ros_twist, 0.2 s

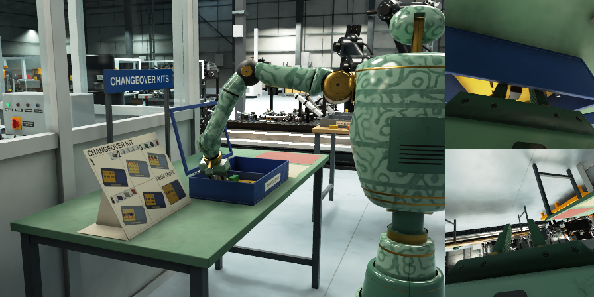R 458 -129 146, 74 20 -64, -25 97 2, 36. L 117 678 46, 41 -8 -91, 19 98 0, 37. Base. Camera -1558 236 504, 95 24 -17, 25 -97 -1

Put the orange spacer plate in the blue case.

right_twist: {linear: {x: 0.000, y: 0.000, z: 0.000}, angular: {x: 0.00, y: 0.00, z: 0.00}}
right_gripper: {position: 0.036}
left_twist: {linear: {x: 0.002, y: -0.004, z: 0.057}, angular: {x: 0.00, y: 0.00, z: 0.00}}
left_gripper: {position: 0.037}
cmd_vel: {linear: {x: 0.000, y: 0.000}, angular: {z: 0.00}}
